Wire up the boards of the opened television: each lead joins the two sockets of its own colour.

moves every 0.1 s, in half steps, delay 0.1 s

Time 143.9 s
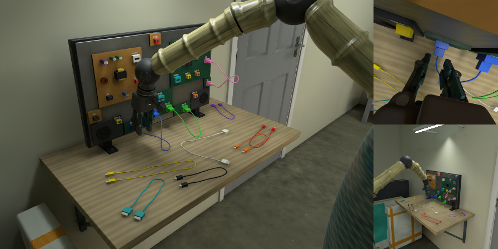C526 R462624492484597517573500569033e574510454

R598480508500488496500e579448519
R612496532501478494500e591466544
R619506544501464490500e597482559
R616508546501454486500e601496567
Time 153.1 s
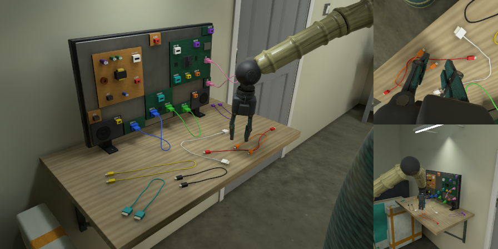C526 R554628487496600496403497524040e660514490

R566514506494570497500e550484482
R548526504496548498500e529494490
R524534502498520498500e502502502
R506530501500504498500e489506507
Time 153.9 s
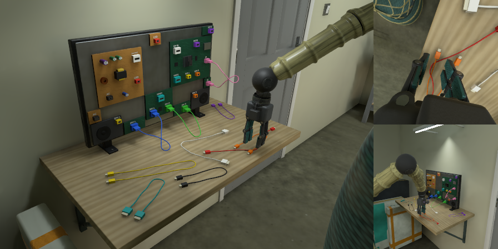C526 R567635488495600495424500565040e670511487

hold
R498502500
hold
hold
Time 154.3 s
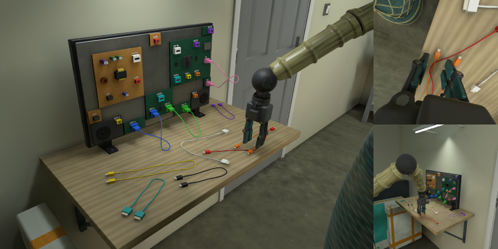C526 R566635488495600495424500564040e670511487

hold
R504510502500502500482
R505522506
R504526504
R500524500
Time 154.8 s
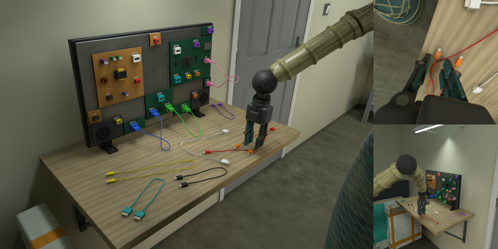C526 R567638488495600495424500565022e669512488

R500516498
R500510498
R500506500
hold
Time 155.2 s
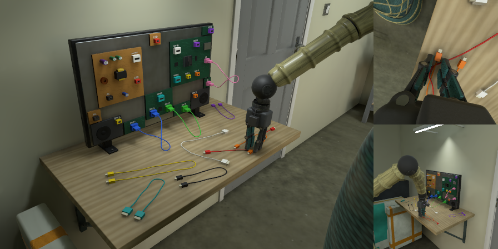C526 R567642488495600495424500565022e667513489

hold
R500500498500502500478
hold
R498500500500500500500
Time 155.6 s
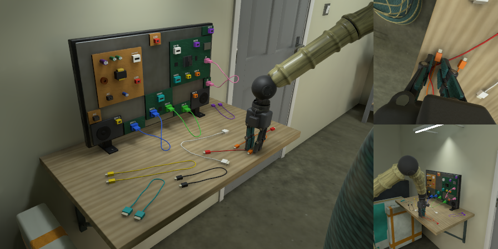C526 R567642489495600495424500566017e667513489

hold
hold
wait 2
R500498498
R502498498
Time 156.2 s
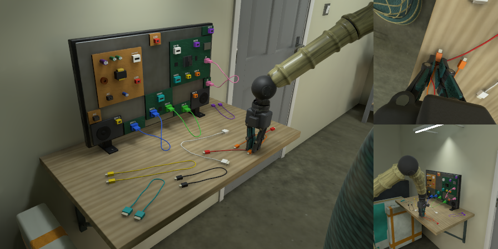C526 R567642489495600495424500566012e667513489

hold
hold
hold
R500488498
R500476500e514496495
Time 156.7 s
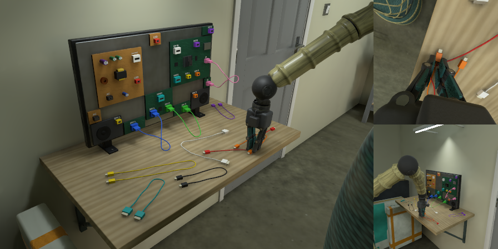C526 R567642488495600495424500566012e667513489

R496468504500508500500e513492493
R491468509500518500500e503486490
R480474524500536500500e485480487
R468480539500556500500e469476485
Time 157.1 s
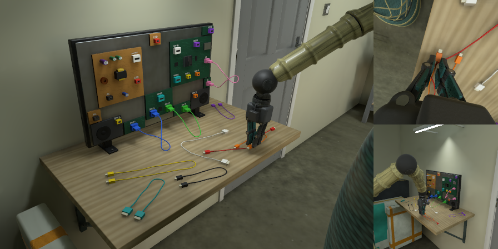C526 R567636490495600495429500570012e669511487

R461486553500574500500e453472484
R456488562500586500500e439468483
R454488570500590500500e429470482
R451490574502590500500e423474481
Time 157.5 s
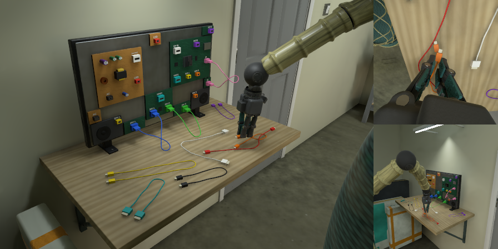C526 R559633501493600498475501597012e659506484

R452488572502582500500
R454486566502572502500
R461486559502562502500
R470486546502548500500
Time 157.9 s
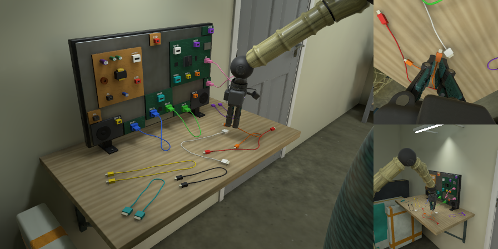C526 R548630517494600502537500593012e643501481

R482492527502526500500
hold
hold
R502498498500500500500
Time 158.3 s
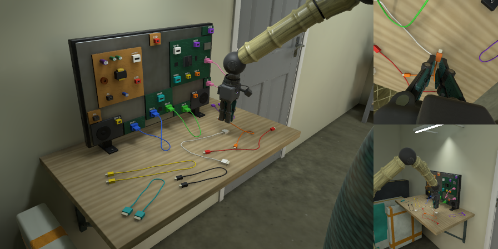C526 R544629523494600504557500582012e636500479

R498496502
R484488521500506500500e495510508
R470476544500512502500
R454466564502520502500
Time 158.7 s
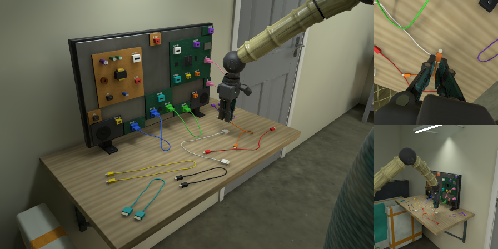C526 R543627525494600505559500581012e635501479

R445462576504526502500
R444468569504522502500
R451478560502516504500e459528512
R462490549e469530515
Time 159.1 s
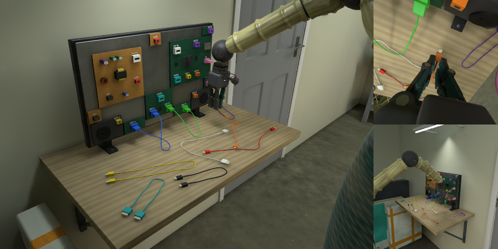C526 R532620540494600506571500570012e626505481

R471498536502502502500e475526512
R483500517e484514505
R494498501e494502501
Re500498500
